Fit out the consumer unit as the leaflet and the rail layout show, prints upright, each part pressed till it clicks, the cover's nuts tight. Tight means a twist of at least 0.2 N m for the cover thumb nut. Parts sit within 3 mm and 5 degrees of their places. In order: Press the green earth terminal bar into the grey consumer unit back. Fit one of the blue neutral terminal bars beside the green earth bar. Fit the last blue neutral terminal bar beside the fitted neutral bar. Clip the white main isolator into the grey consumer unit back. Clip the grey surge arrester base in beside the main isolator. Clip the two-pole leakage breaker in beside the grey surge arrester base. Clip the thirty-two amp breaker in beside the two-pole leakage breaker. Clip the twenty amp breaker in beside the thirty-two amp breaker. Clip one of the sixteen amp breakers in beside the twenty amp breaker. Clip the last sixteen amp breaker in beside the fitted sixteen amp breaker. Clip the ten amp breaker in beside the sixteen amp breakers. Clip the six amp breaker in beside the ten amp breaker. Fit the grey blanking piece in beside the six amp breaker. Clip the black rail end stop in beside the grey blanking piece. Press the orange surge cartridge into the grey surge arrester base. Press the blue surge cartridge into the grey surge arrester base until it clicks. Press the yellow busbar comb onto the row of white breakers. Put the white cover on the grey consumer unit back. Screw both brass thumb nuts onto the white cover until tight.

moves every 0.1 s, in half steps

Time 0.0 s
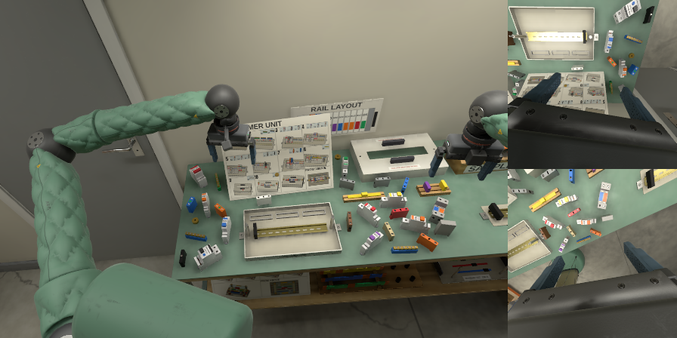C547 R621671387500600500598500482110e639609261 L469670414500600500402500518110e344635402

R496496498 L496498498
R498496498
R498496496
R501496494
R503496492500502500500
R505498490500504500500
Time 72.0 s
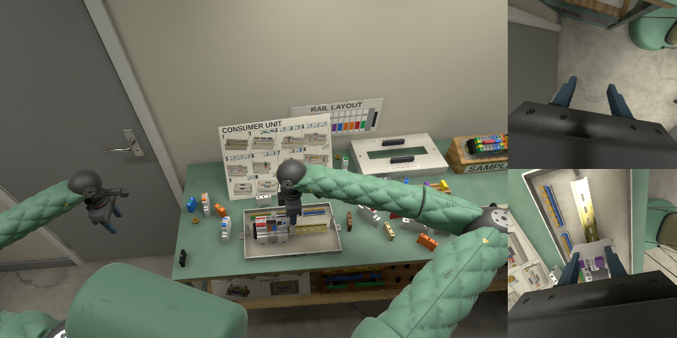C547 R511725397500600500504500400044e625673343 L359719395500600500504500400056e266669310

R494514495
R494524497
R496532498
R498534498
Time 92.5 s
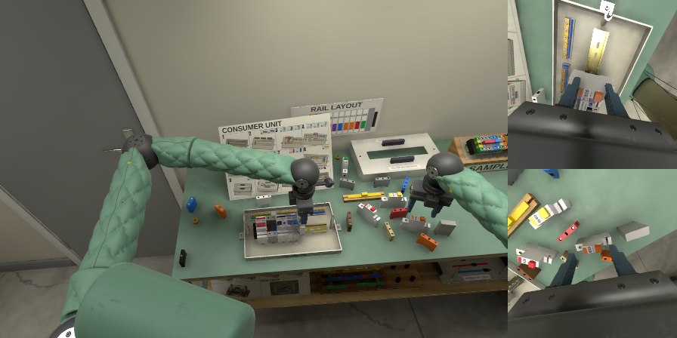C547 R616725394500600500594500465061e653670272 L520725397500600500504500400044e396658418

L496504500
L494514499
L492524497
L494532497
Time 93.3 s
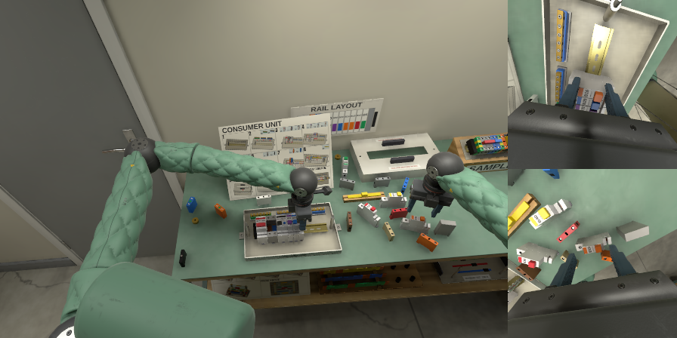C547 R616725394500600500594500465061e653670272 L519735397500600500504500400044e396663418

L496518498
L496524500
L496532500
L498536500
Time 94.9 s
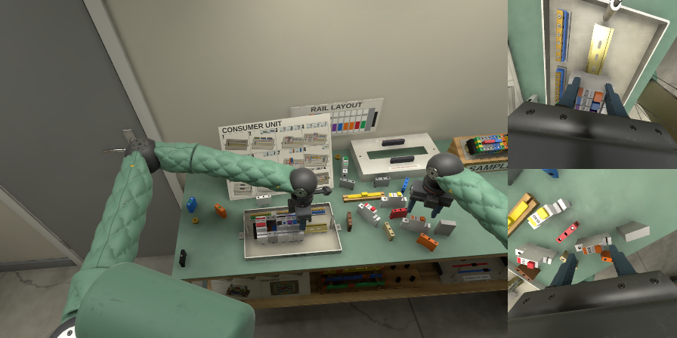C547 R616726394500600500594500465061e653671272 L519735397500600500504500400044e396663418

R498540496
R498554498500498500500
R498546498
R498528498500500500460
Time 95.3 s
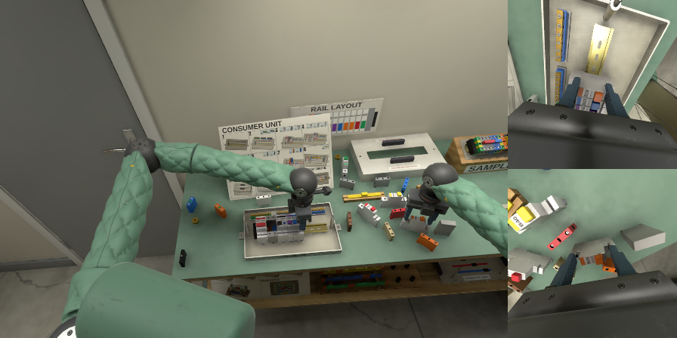C547 R616736394500600500594500466061e653673272 L519735397500600500504500400044e396663418

R498510498500500500460
R498502498500500500460
R498498498500500500460
R498496498500500500490
R498496498500500498490
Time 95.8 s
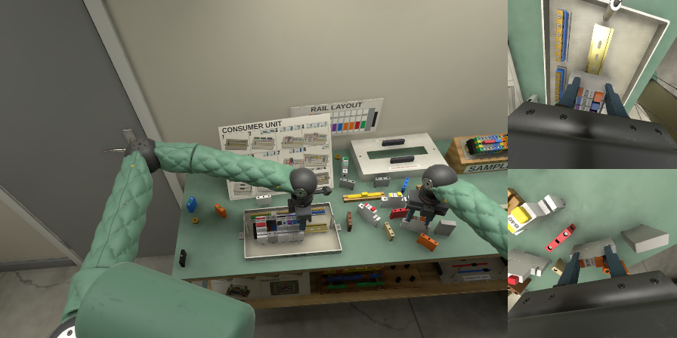C547 R617737394500600500594500466044e653673272 L519735397500600500504500400044e396663418

R496496498500500498490 L498490500500500500512
R496488500500500500500
R496474500
R494444499500502500500e501486512 L496482498
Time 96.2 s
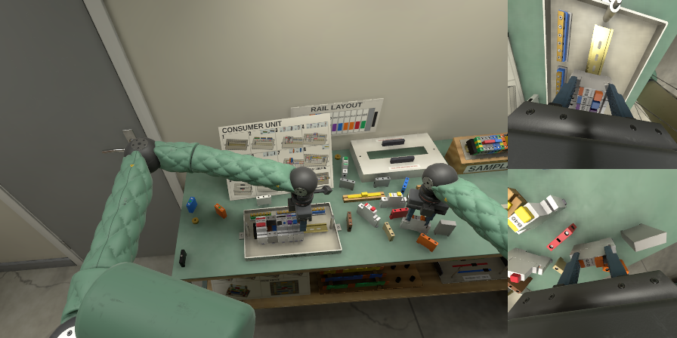C547 R616735394500600500594500466044e653673272 L519734397500600500504500400056e396662418

R486416499500504500500 L496474498
R466398501500512500500 L494450499
R443400503500520500500 L488432499
R417420504500530500500 L470436501
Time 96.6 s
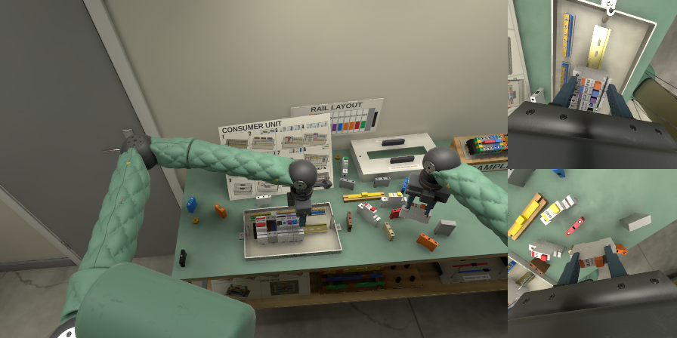C547 R612719394500600500592500460044e652669275 L519727397500600500504500400056e394657418

R397450504500536500500 L449458503
R381474504500542500500e489494567 L423478507
R377490506500544500500e489494571 L401492510
R375496506500546500500e484498581 L382498513
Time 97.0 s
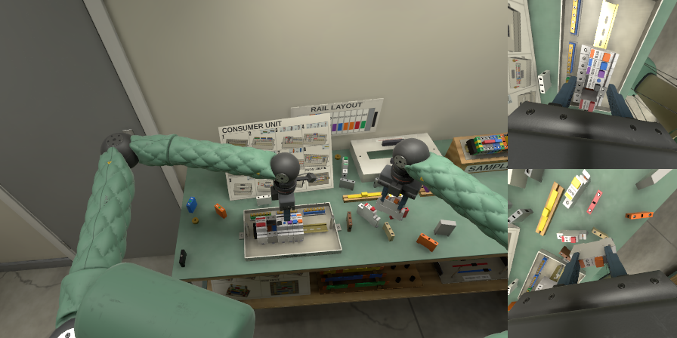C547 R587710395500600500575500433044e651667287 L503719399500600500504500400056e378655416

R373496504500546500500e482500585 L374498512
R375496504500546502500e477502588 L374496510
R373496504500548502500e473496594 L374496510
R377496504500546500500 L376498510
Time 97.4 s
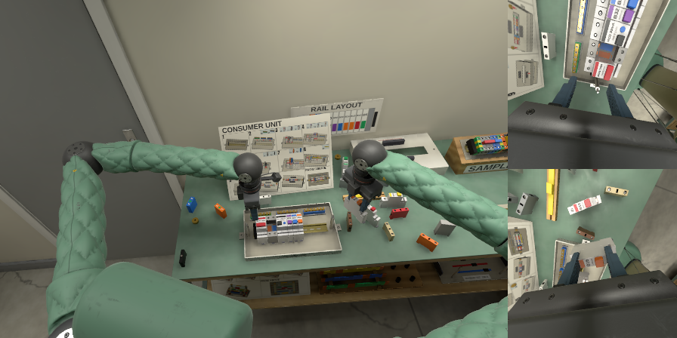C547 R560710396500600500547500412044e646666305 L477719401500600500504500400056e351655409

R377496504500546500500 L374498512e380510450
R379502504500544500500 L372498512e379508442
R389508505500540500500 L374496512e382506434
R409526503500534502500 L374498512e388512429
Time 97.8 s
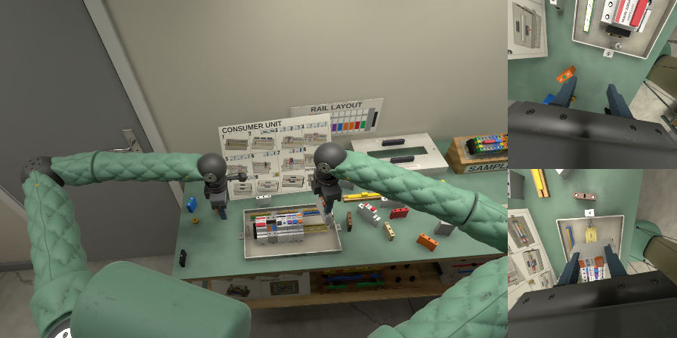C547 R535711397501600500517500402044e637665325 L450719404500600500504500400056e324656396

R432542501500526502500 L374498510e393518423
R460552500502516500500 L376496512e396516417
R482554498 L376498512e402516412
R494536497 L378498510e408516409
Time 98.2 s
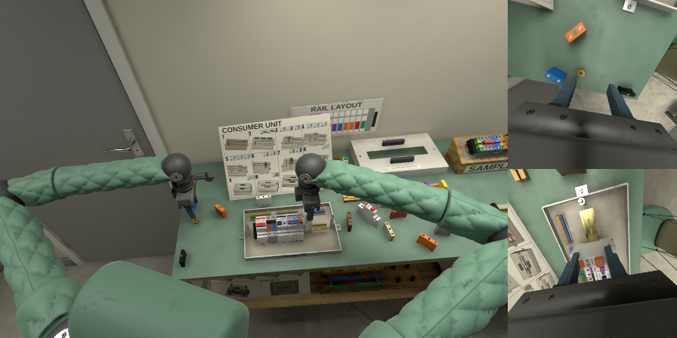C547 R525722397500600500504500400044e633669333 L423719406500600500504500400056e301659377

R500520498 L374498510e413520403
R502504498 L378496512e425518406
L376498512e433516405
L378498512e443516408
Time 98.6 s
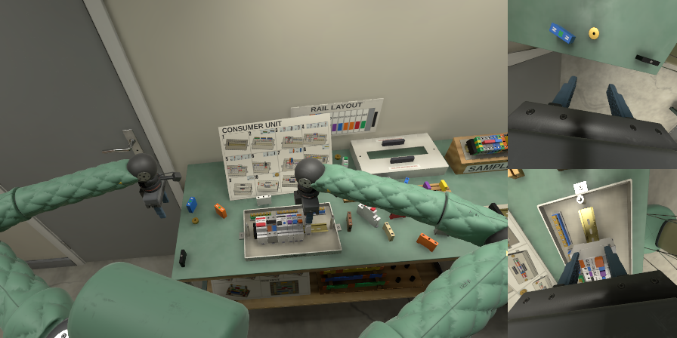C547 R524725397500600500505500400044e633671333 L396719409500600500504500400056e283663353

L378496512e449514409
L378496512
L380496510
L380498510
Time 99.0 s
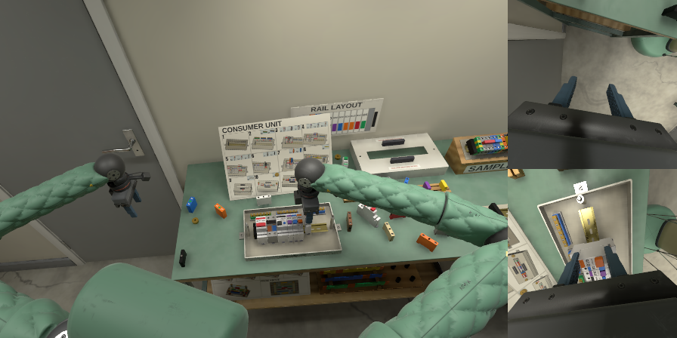C547 R524725397500600500505500400044e633671333 L370719411500600500504500400056e272666331

L378496512
L384496511
L391496509
L415496508
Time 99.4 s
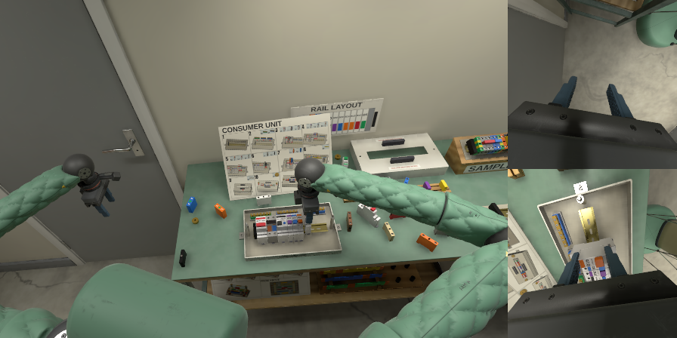C547 R524725397500600500505500400044e633671333 L344719414500600500504500400056e266669314

L439496506
L466496503
L484496500
hold
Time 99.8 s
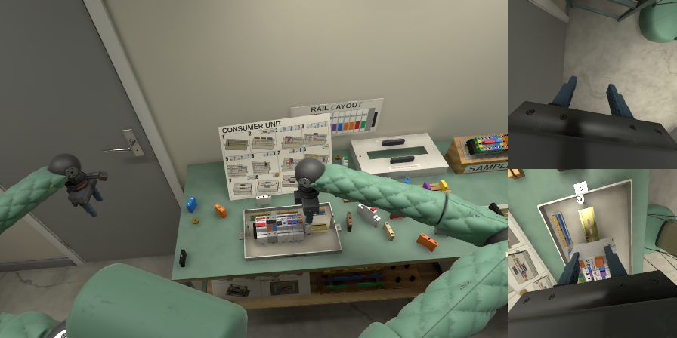C547 R524725397500600500505500400044e633671333 L334719415500600500504500400056e265669309

L500498498
hold
hold
hold
hold
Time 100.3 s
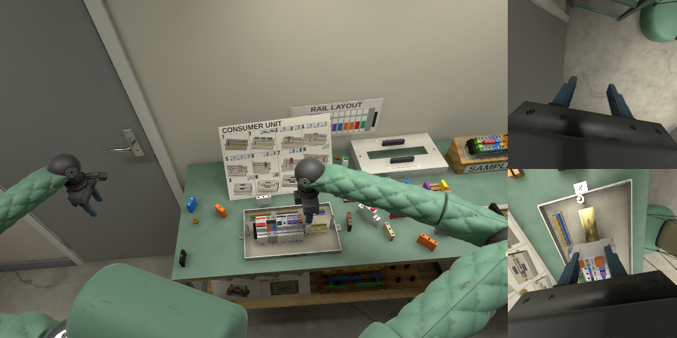C547 R524725397500600500505500400044e633671333 L334719415500600500504500400056e265669309

R502498496 L504496496
R506498497 L506494497
R506498497
hold
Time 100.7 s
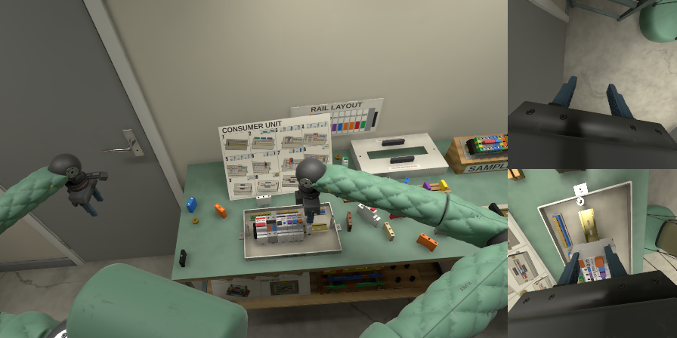C547 R525725397500600500505500400044e633671332 L335719415500600500504500400056e265669309

hold
R496504498500502500500
R490514497
R490526497
R494532497
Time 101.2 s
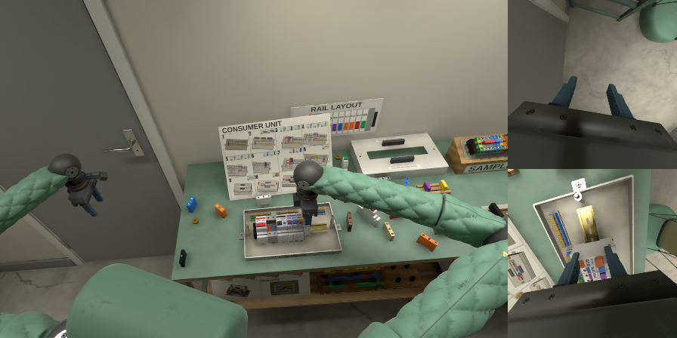C547 R523728397501600500504500400044e632673333 L335719415500600500504500400056e265669309

R498532498
R500528498
R500522498
R502518498
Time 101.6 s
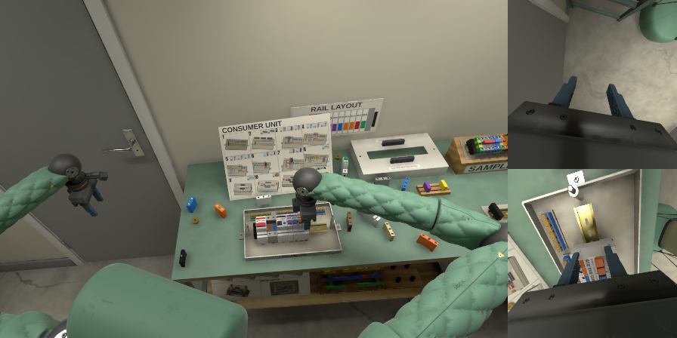C547 R523735397500600500504500400044e632676334 L335719415500600500504500400056e265669309

R502518498
R502524496500500500500 L502498498
R500530496
R500536496
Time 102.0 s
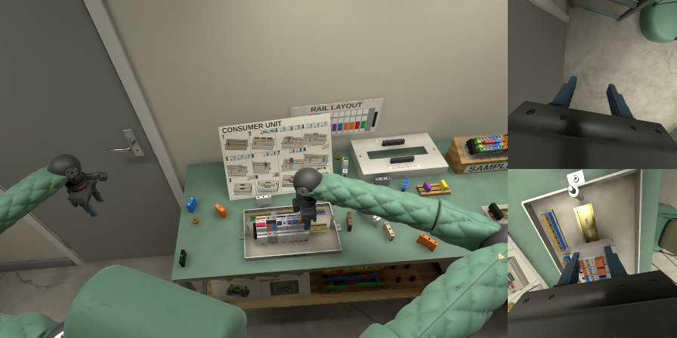C547 R523735397500600500504500400044e632676334 L335719414500600500504500400056e265669309

R500538496
R500536496
R500524496
R500512496
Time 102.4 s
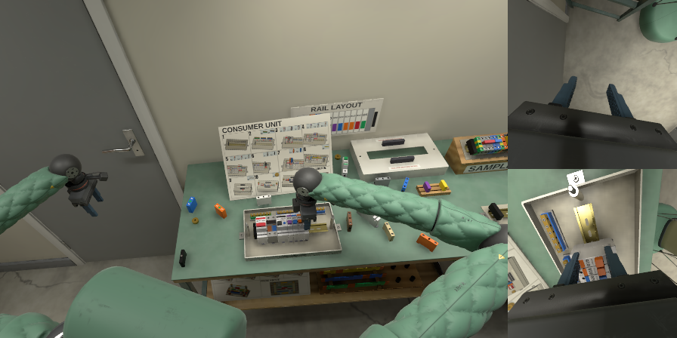C547 R523735397500600500504500400044e632677334 L335719414500600500504500400056e266669310

R500502496
R500494496
R500492496
hold
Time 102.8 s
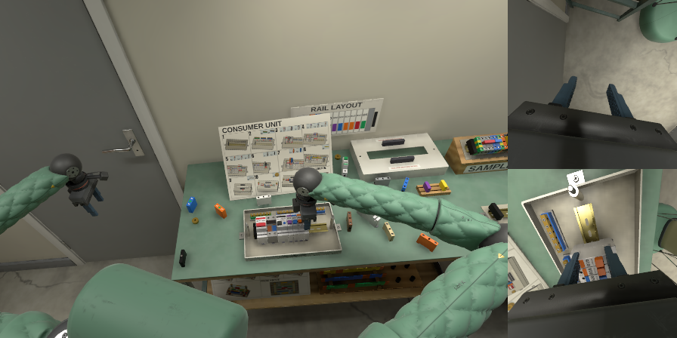C547 R523735397500600500504500400044e632677333 L335719415500600500504500400056e265670309

hold
hold
R500492496500500500512
hold
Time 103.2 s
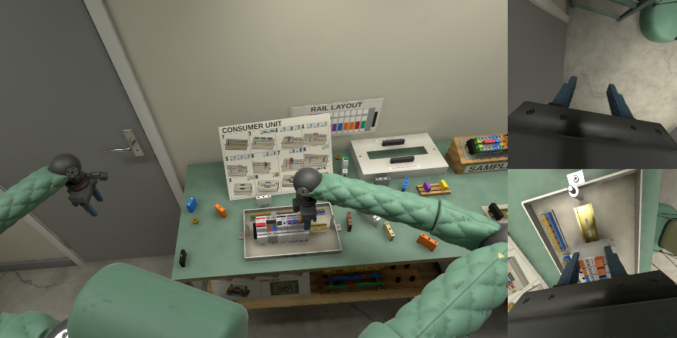C547 R523735397500600500504500400044e632677333 L335719415500600500504500400056e265669309

hold
hold
R502494498
R502488500e495492508
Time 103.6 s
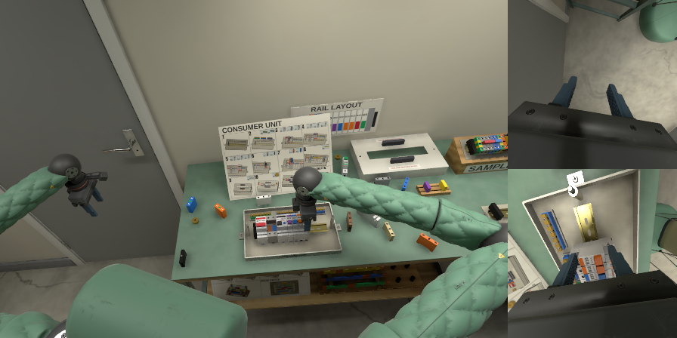C547 R523734397500600500504500400056e632676333 L335719415500600500504500400056e265669309

R502474500e495484506 Le503502510
R504458498
R508450497500498500505
R522460500500494500500
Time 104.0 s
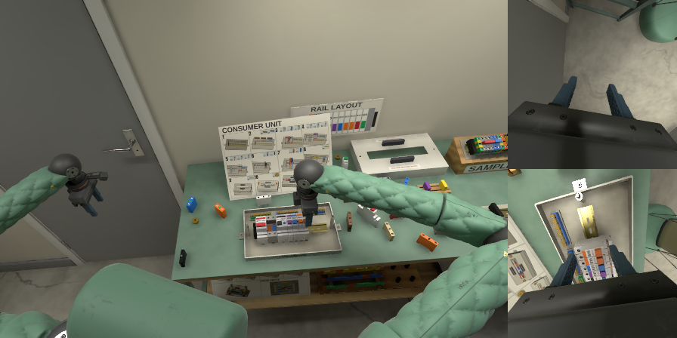C547 R523726397500600500504500400061e632672333 L335719415500600500504500400056e265670309

R542482504500488500500
R571494509500480500500
R595498511500474500500
R613500513500468500500e535496431
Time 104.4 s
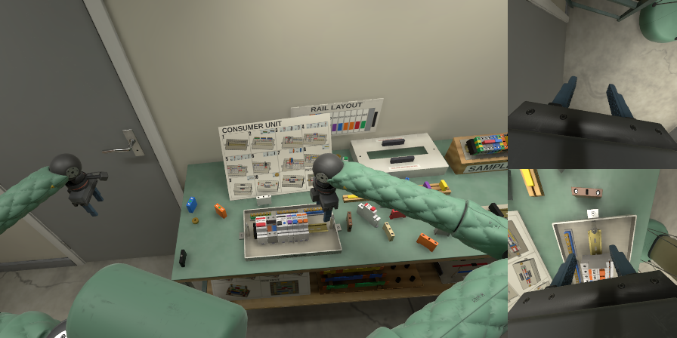C547 R537724400500600500518500402061e638671323 L335719415500600500504500400056e265670309

R619498516500464500500
R625496518500464500500
R621498516500464500500
R615498515500466500500
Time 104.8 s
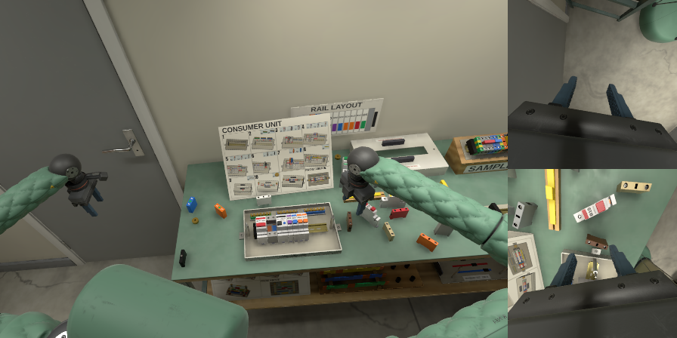C547 R566724404500600500546500411061e645671307 L335719415500600500504500400056e265670309

R601498514500470500500e514494461
R577498510500478498500e508494475
R554498505502486498500
R528500503502492500500
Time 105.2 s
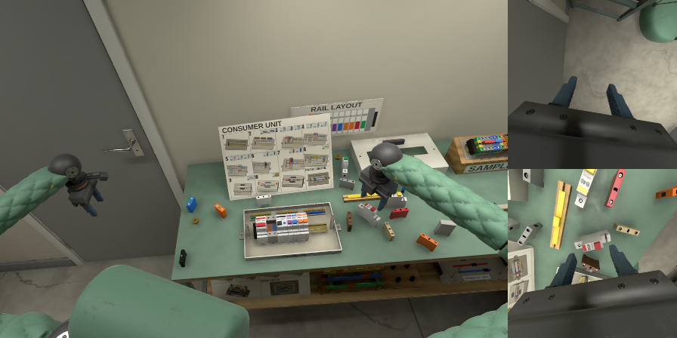C547 R581724407500600500558500419061e648670300 L335719415500600500504500400056e265670309

R512502499500496500500
hold
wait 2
R500498498
hold
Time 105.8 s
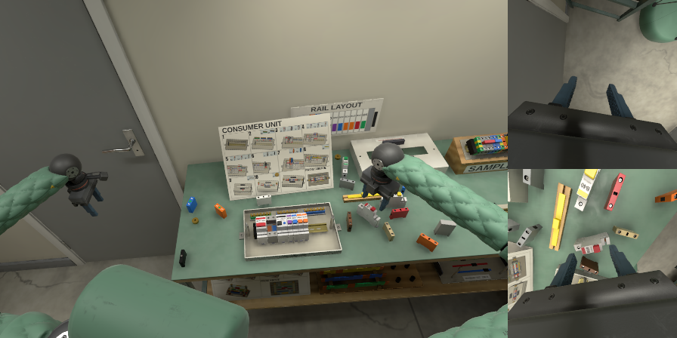C547 R581725407500600500559500419061e648670299 L335719415500600500504500400056e265670309

R500498498
hold
R500498498
R500498498
hold
R500500498
R500508498
R502520498
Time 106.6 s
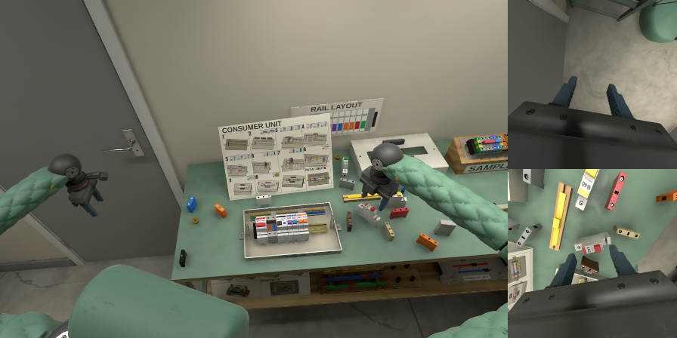C547 R581726407500600500559500419061e648671299 L335719415500600500504500400056e265670309

R502540500
R502556500
R500548498
R500530496500500500460
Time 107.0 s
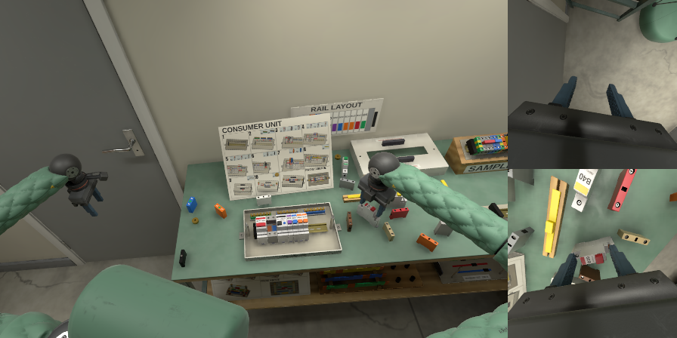C547 R581735407500600500559500419061e647674300 L335719415500600500504500400056e265670309

R502510498502500500460
R500502498502500500460
R500498498500500500460
R500498498500500500490
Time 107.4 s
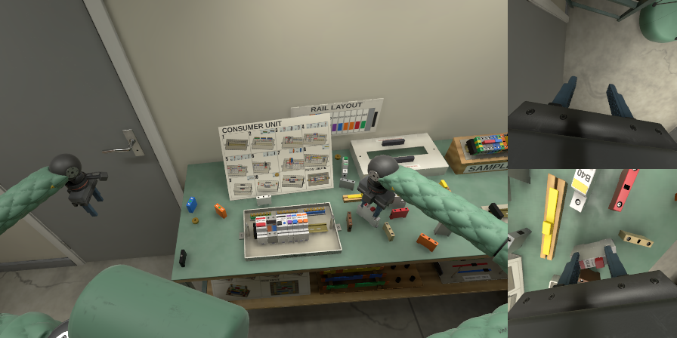C547 R581737407500600500559500419044e647675300 L335719415500600500504500400056e265670309

R502498498500500500490
R502496498500500500490
R502486498
R500470498
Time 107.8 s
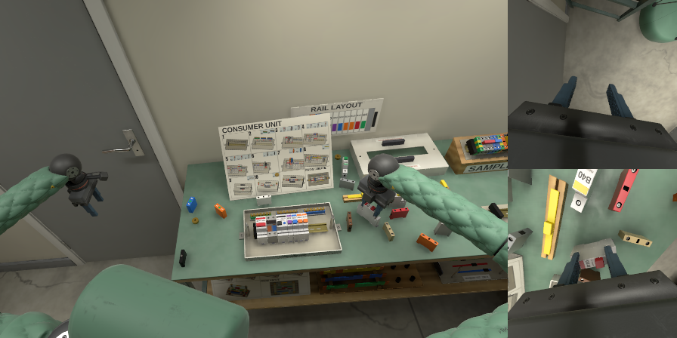C547 R581736407500600500559500419044e647674300 L335719415500600500504500400056e265670309

R494440495500502500500
R484410494500504500500e496470516
R461396490500512500500
R437400488500522500500
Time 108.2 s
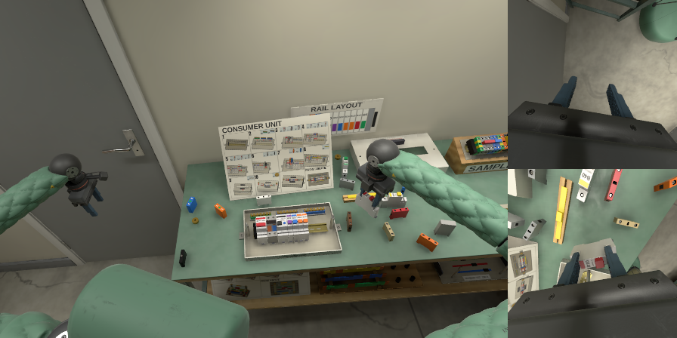C547 R575717406500600500554500416044e647669301 L335719414500600500504500400056e265670309

R409430483500530500500
R388460479500536500500e475486568
R376484478500540500500e470488577
R374494476500542502500e466494581
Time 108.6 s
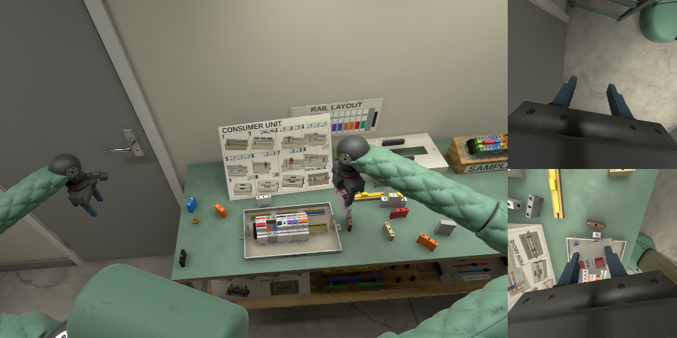C547 R550710402501600500529500404044e643665313 L335719415500600500504500400056e265670309

R384500477500540502500e464498579
R402506478500534502500e465502571
R425520483500526502500e470510557
R451538489500516502500e480518540
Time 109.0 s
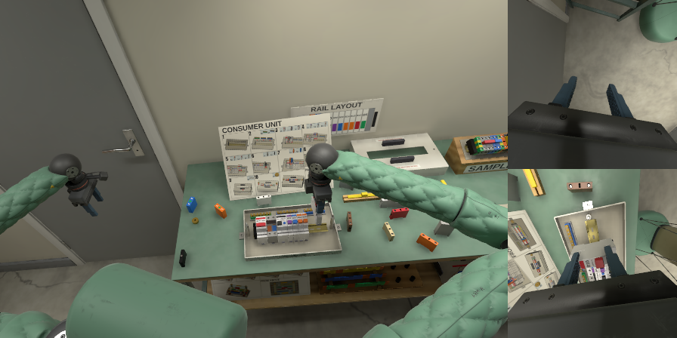C547 R531713398500600500507500400044e636665327 L335719415500600500504500400056e265669309

R477556492500508500500e488526523 Le503502510
R494560495502504500500e495526512
R500546496
R502518498
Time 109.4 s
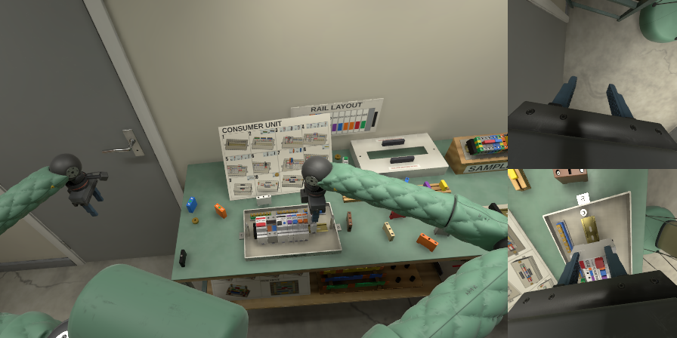C547 R529724398500600500504500400044e635670329 L335719415500600500504500400056e265670309

R500508498
R500500498
hold
hold
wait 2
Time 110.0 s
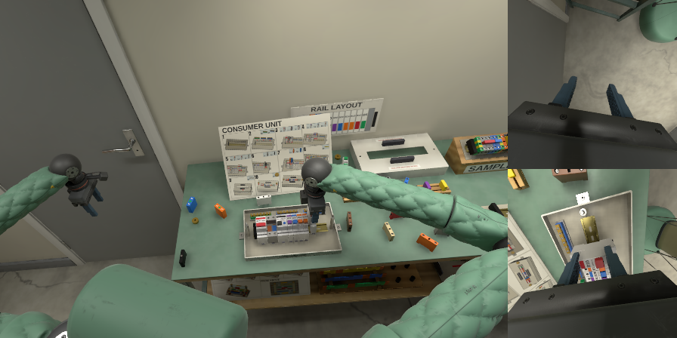C547 R529725398500600500504500400044e635670329 L335719415500600500504500400056e265670309

R504496498
hold
hold
hold
R496506496
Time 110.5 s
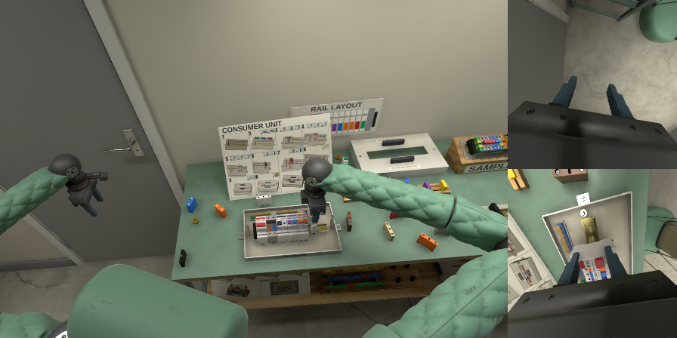C547 R529725398500600500504500400044e635670328 L335719415500600500504500400056e265670309

R492514495
R494524497
R496532498
R498534496
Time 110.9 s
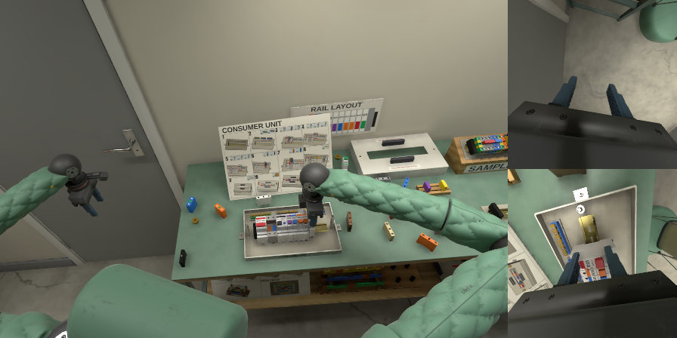C547 R528731397500600500504500400044e635673330 L335719415500600500504500400056e265670309

R500530498
R500522498
R500518496
R502518496
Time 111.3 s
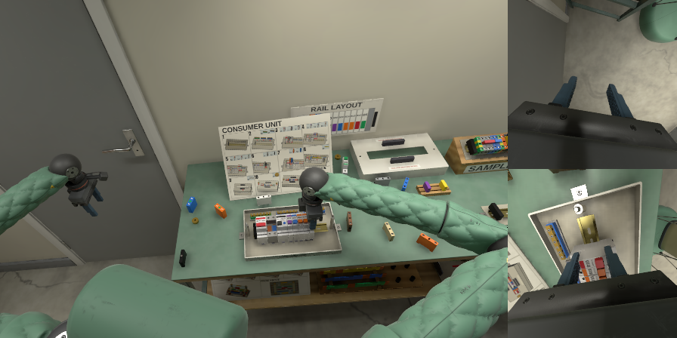C547 R528735397500600501504501400044e634675330 L335719414500600500504500400056e265670309

R502524498
R502530498
R500534496
R500536496
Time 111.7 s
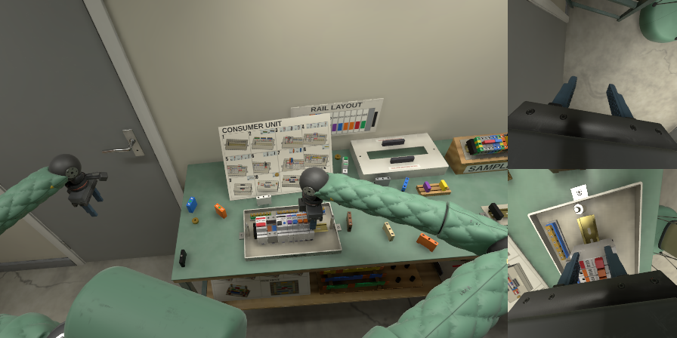C547 R528735397500600500504500400044e634676330 L335719414500600500504500400056e266670310

R500534496
R500522496
R500510496
R500500496
